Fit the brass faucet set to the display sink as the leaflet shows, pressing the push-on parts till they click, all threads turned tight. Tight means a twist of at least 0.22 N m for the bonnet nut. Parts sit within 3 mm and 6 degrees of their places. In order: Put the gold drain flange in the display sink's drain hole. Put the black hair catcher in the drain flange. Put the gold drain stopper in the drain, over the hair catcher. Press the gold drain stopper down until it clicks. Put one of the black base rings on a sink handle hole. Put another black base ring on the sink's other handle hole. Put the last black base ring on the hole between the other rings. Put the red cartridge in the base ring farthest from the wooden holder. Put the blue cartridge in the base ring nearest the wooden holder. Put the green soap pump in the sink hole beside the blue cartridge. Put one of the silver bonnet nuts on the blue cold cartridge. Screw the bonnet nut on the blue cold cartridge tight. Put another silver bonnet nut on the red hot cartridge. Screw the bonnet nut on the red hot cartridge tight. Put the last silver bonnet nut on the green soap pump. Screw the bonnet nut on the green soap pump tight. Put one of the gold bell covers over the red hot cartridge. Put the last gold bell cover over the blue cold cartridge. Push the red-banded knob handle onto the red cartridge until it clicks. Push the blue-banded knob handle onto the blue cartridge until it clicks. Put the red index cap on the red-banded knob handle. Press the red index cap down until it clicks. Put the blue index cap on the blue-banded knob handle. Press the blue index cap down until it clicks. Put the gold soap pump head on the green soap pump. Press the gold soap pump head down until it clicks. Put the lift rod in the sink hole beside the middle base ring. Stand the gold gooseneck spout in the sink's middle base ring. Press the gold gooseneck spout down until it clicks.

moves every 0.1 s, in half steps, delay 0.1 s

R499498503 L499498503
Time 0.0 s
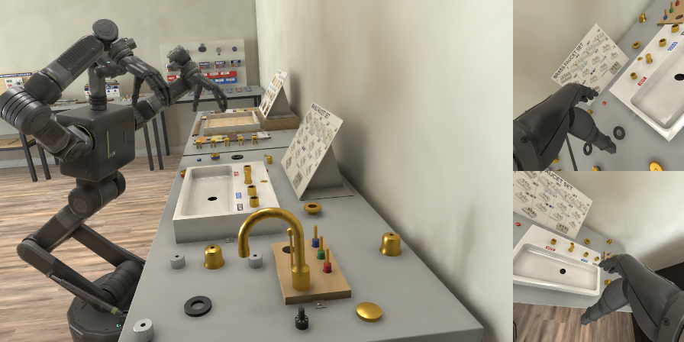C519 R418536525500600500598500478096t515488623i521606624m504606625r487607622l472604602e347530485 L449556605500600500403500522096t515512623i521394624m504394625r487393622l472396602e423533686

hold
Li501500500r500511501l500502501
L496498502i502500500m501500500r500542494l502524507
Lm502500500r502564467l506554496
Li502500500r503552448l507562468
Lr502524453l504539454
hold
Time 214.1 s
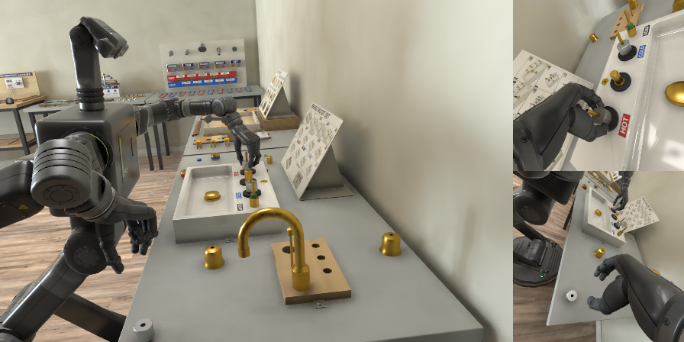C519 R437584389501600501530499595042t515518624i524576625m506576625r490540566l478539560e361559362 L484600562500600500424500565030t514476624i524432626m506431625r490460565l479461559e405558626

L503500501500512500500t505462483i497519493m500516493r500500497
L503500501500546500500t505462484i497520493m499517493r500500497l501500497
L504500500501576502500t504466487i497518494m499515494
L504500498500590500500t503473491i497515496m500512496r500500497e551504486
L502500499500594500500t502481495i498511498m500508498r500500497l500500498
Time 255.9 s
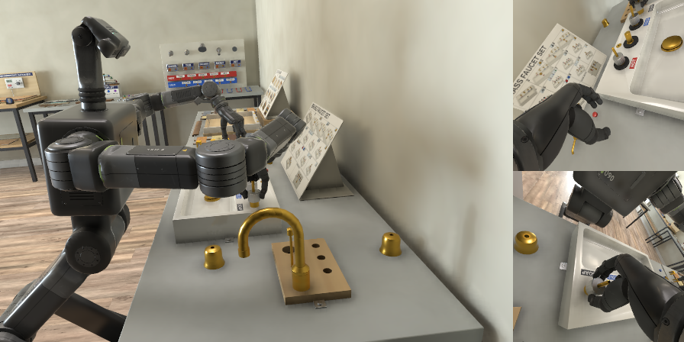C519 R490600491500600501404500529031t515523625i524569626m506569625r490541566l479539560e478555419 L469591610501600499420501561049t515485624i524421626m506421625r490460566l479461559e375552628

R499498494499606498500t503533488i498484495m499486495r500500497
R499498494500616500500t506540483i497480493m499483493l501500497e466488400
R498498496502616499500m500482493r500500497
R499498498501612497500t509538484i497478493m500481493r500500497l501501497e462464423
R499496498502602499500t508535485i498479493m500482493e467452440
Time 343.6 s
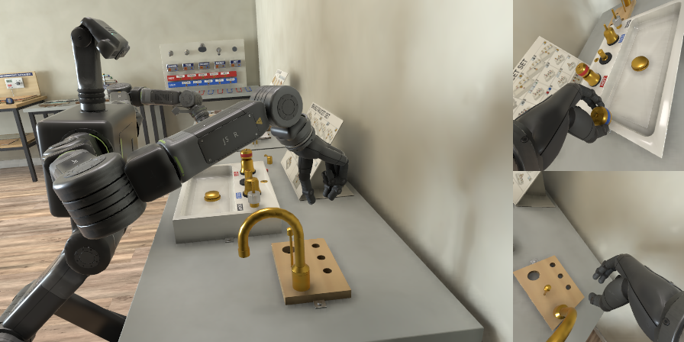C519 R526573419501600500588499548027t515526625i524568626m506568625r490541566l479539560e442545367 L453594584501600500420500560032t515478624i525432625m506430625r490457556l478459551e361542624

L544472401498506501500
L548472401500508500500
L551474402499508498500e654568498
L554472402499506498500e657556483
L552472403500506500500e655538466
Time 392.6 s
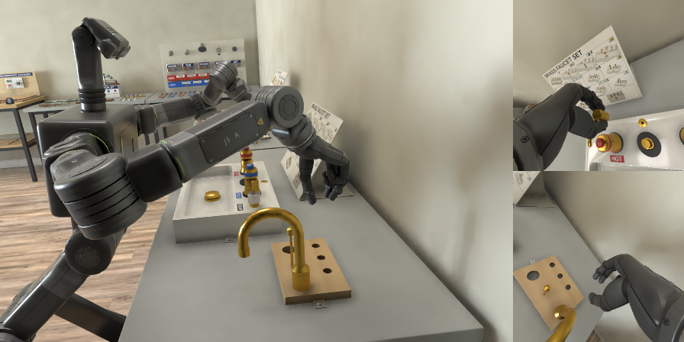C519 R527573419500600500588499548027t515526625i524568626m506568625r490541566l479539560e442545367 L497568549501600501409501458016t515470624i524438625m507439625r490457556l478458551e442553607

L487458393500474500500e552396415
L487458393500474500500e540394406
L488460395498476501500e529400398
L487462393497476499500e518404387
L486470391499474498500e509414383
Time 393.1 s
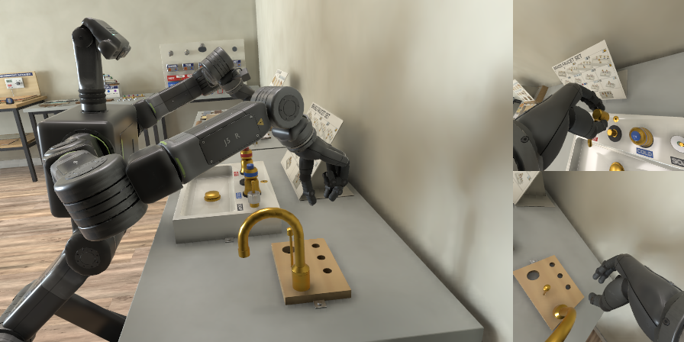C519 R527573419500600501588499548027t515526625i524568626m506568625r490541566l479539560e442545367 L494558521500600501421501438016t515470624i524438625m507439625r490457556l478458551e455527583

L486482391500474500500e500422375
L486510396498476501500e493438379
L489540406497476499500e492458386
L492572436499476498500e506496410
L495590462499476498500
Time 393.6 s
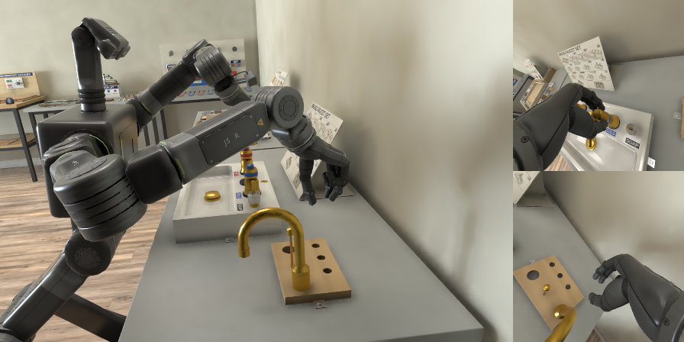C519 R526573419501600501588499548027t515526625i524568626m506568625r490541566l479539560e442545367 L491561494500600501437501422016t515470624i524438625m507439625r490457556l478458551e455508552

L496584484500480500500e531552465
L497562495498486501500e530554484
L496538500498492501500e520538491
L496524500499494498500
L496514502
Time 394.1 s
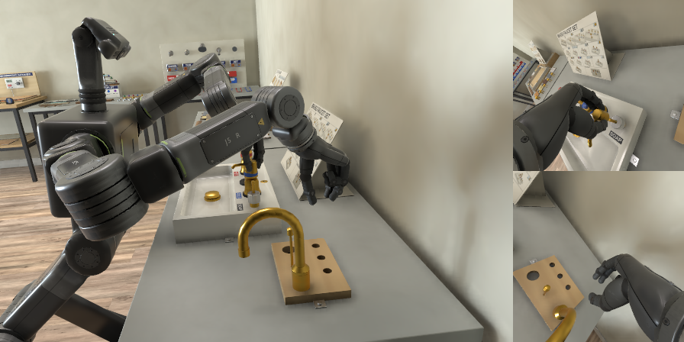C519 R527573419500600501588499548027t515526625i524568626m506568625r490541566l479539560e442545367 L491579490500600501449501414016t515470624i524438625m507439625r490457556l478458551e461518544

L496510502500498500500
hold
hold
hold
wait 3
L497498504
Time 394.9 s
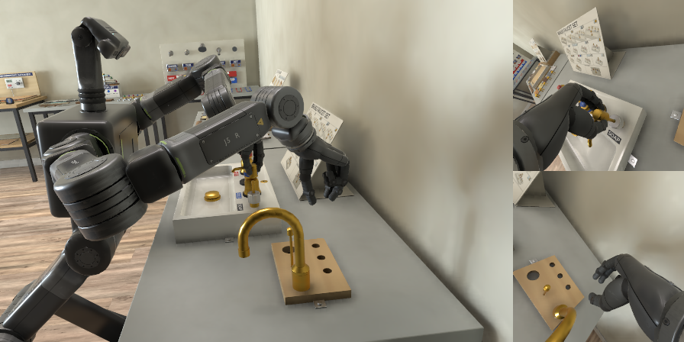C519 R527573419500600501588499548027t515526625i524568626m506568625r490541566l479539560e442545367 L491581490500600501450501413016t515470624i524438625m507439625r490457556l478458551e461520543

L498498505
hold
hold
L496498502
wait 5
L496500502500504500500
L496504502500510500500
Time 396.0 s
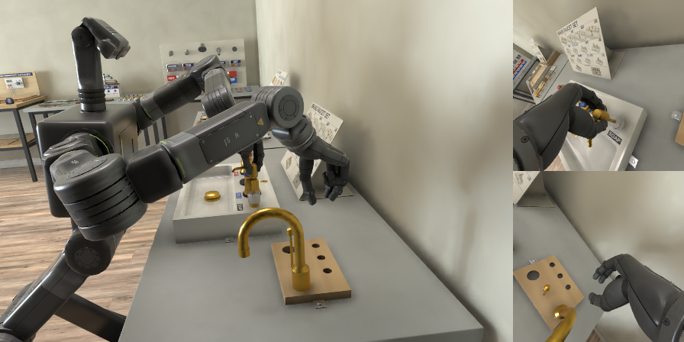C519 R527573419500600501588499548027t515526625i524568626m506568625r490541566l479539560e442545367 L491581491500600501450501413016t515470624i524438625m507439625r490457556l478458551e461520544

L496506502500516500500
L496506502500516500500
L496506500499516498500
L496506500499516498500e496490505
L496504502500514500500
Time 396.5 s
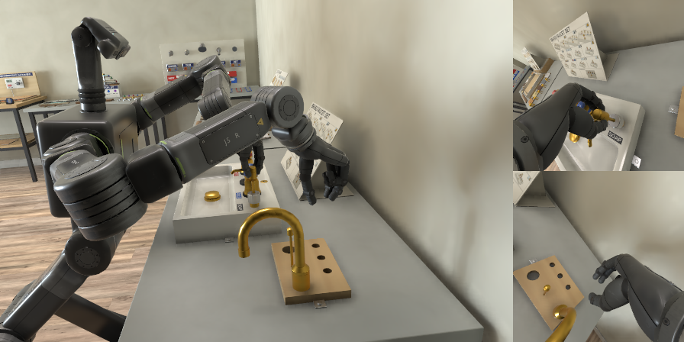C519 R527573419500600501588499548027t515526625i524568626m506568625r490541566l479539560e442545367 L490583491500600501440501420016t515470624i524438625m507439625r490457556l478458551e461520546

L497502504
L498504501
L498504501
L498506501
L496506502
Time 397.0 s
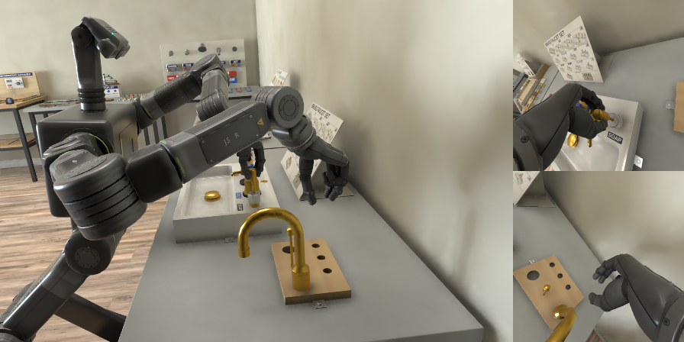C519 R527573419500600501588499548027t515526625i524568626m506568625r490541566l479539560e442545367 L490584490500600501435501424016t515470624i524438625m507439625r490457556l478458551e461519546

L496506502
L497506504
L499508503e506514499
L498508501e506516503
L496508502e505514502
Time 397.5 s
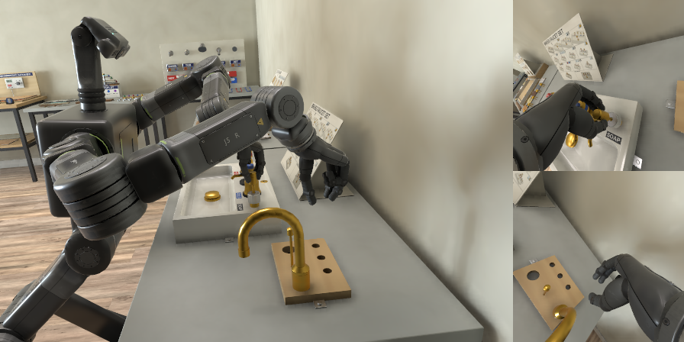C519 R526573419500600501588499548027t515526625i524568626m506568625r490541566l479539560e442545367 L490587490500600501435501424016t516470624i524438625m507439625r490457556l478458551e462521546

L496508502e503506496
L498506501
L496508502
L497506504
hold
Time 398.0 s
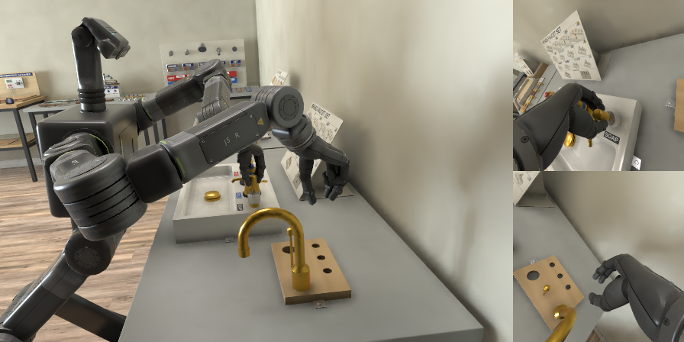C519 R526573419501600501588499548027t515526625i524568626m506568625r490541566l479539560e442545367 L490589490500600501435501424016t516470624i524438625m507439625r490457556l478458551e463523546

hold
Lt500491498i500503499m499505498
Lt500497499i500501499m500502499
Lt500501500i500499500m500499500
Lt500501500i500499500
Lt500502500i500498500m500498500
Lt500502500i500497500m500497500
L498498501t500504500i500496500m500496500
Lt500503500m500496500r500501501l500500501
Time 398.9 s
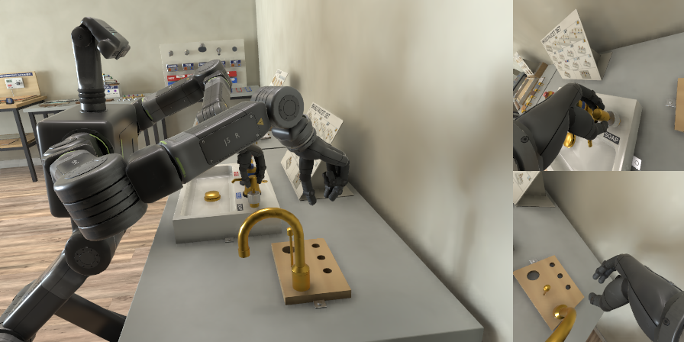C519 R527573419500600501588499548027t515526625i524568626m506568625r490541566l479539560e442545367 L490590491500600501435501424022t516473625i524435625m507436625r490457556l478458551e463523546

L498498501t500501500r500502504
Lr500501503l501502505
L498496501m500499500r500502506l500501503
L496482502t499499500r500501504l501502506
L497468504r500500504
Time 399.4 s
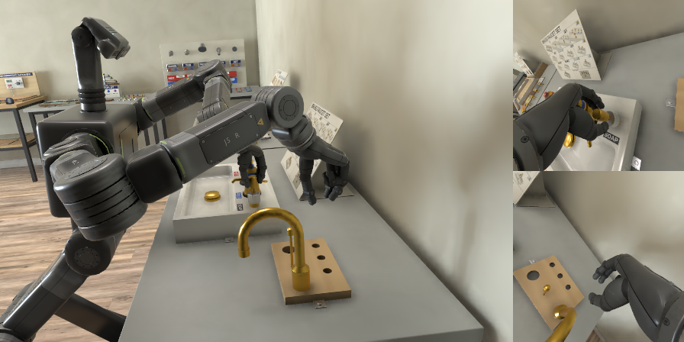C519 R527573419500600501588499548027t515526625i524568626m506568625r490541566l479539560e442545367 L490590490500600501435501424027t516475625i524433625m507432625r490459561l478460555e463523546

L501462506r500500503l501501504e487470500
L503466510e481460499
L507476517r500500502e484468509
L512488523r500501501
L511496521
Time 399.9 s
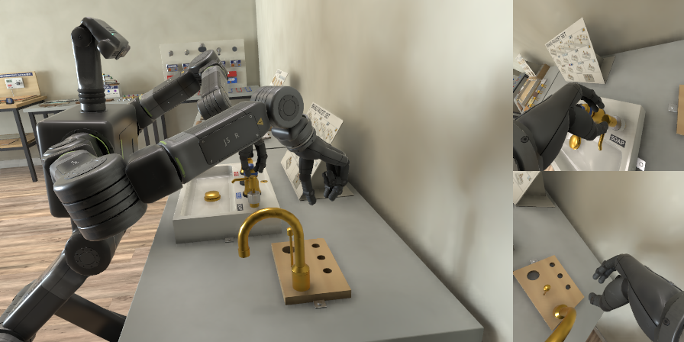C519 R526573419501600501588499548027t515526625i524568626m506568625r490541566l479539560e442545367 L492582493500600501435501424027t515474625i524433625m507432625r490459565l479461559e460516548

L509498516
L503498510
L501496506
hold
L497498504
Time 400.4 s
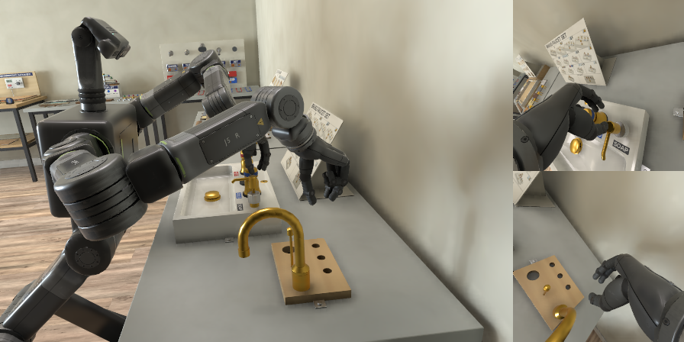C519 R527573419500600501588499548027t515526625i524568626m506568625r490541566l479539560e442545367 L494582496500600501435501424027t515474625i524433625m507432625r490460566l479461560e459516550

hold
hold
hold
L498502501
L498506501
L498510501
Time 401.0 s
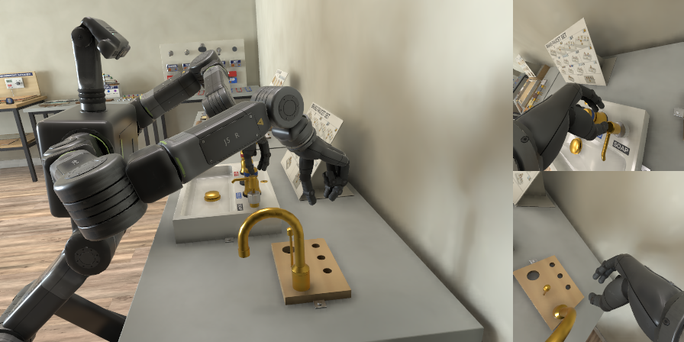C519 R527573419500600501588499548027t515526625i524568626m506568625r490541566l479539560e442545367 L494583496500600501435501424027t515474625i524433625m507432625r490460566l479461560e459516551

L498512501
L496516502
L497522504500500500500t501502500
L499526503
L499528503t501503501
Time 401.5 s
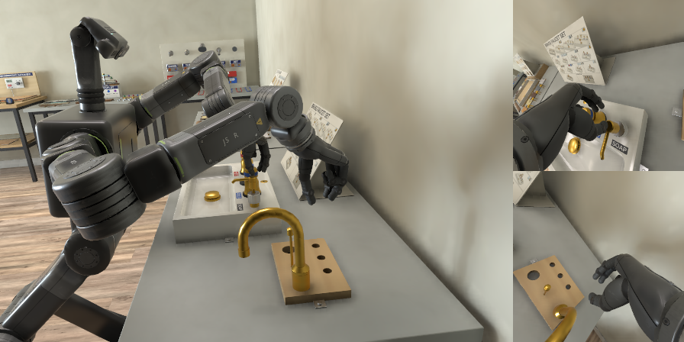C519 R526573419501600501588499548027t515526625i524568626m506568625r490541566l479539560e442545367 L494583495501600500436500424025t514473623i524433625m507432625r490460566l479461560e460517551

L499530503
L500534504
Lt502504502
Lt502505502
L500534504t502505503
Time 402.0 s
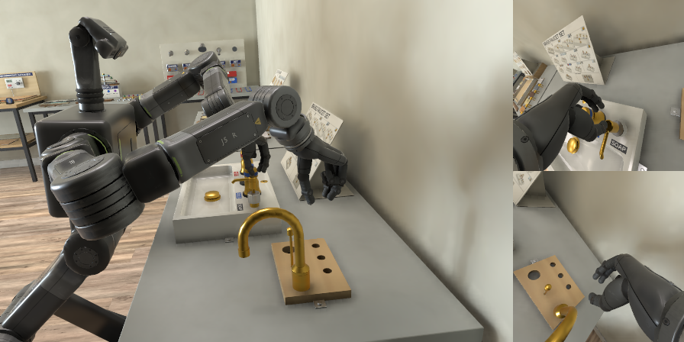C519 R526573419501600501588499548027t515526625i524568626m506568625r490541566l479539560e442545367 L493584495501600498436499424024t514472623i524433625m507432625r490460566l479461560e460518551

Lt502506503
hold
L499526503504500500500t501504501
L498508501502500499500t501498500i499502500m500503500l500500499
L498500501500500500500t501499500
Lt501501500i500501500m500501500
R492492507500506500500 L497488506t501502500i500499500m500498500l500500501
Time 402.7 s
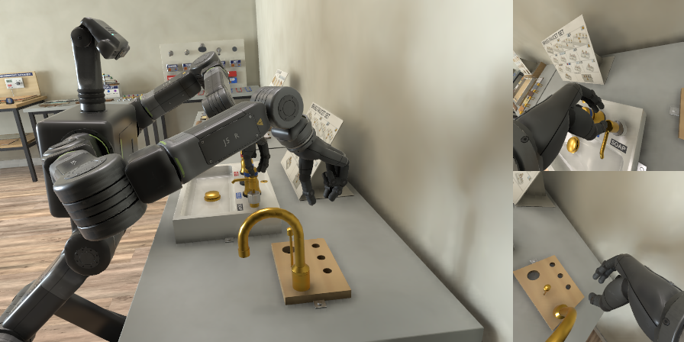C519 R527573419500600501588499548027t515526625i524568626m506568625r490541566l479539560e442545367 L493583495500600497436498424022t514471624i523434625m507434625r490460566l479461559e460518552

R483486514500514500500 L496470514502502499500t501503500i500498500
R472494524499522498500 L493460538502504499500t500503501i500497500m500497500
R462514534499530498500 L492462573502506499500e476476568
R456532540500534500500 L491472601500506500500e468480595
R458540541500536500500 L492482614500508500500e463492607
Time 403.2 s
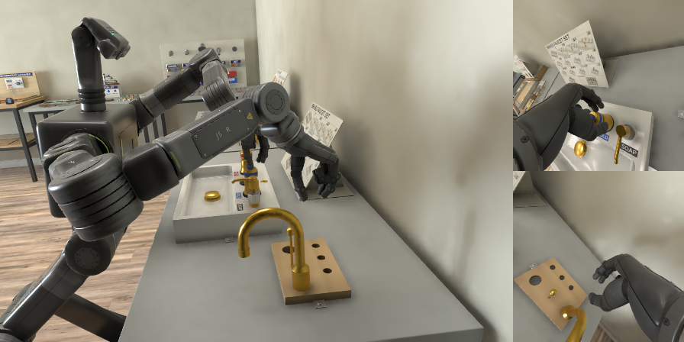C519 R522573423501600500594499534027t515526625i524568626m506568625r490541566l479539560e440544366 L493577502501600498434499425028t515475624i523432625m507431625r490460566l479461560e457514560

R461544537500534500500 L492488616500508500500e459504609
R465548533500532500500 L492492614500508500500e453510605
R472540524500528500500 L491494612502508499500e445512600
R482532517501522502500 L490496615503508501500e438518600
R490522510501516502500 L491496612501508502500e434526593
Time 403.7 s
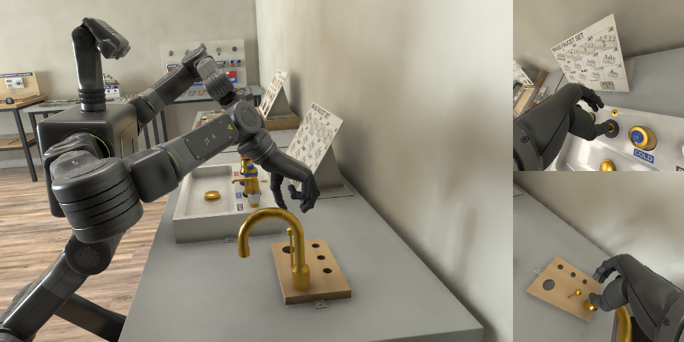C519 R513585432502600500600498506027t515526625i524568626m506568625r490541566l479539560e441546367 L491574532501600498428499430029t515475625i523431625m507431625r490460566l479461560e445514589

R494516506500510500500 L491496612500508500500e429532587
R495512503500506500500 L492496614502508499500e421534584
R496506502500504500500 L490496615502508499500
R496502502 L489496613500506500500
L492496614500506500500
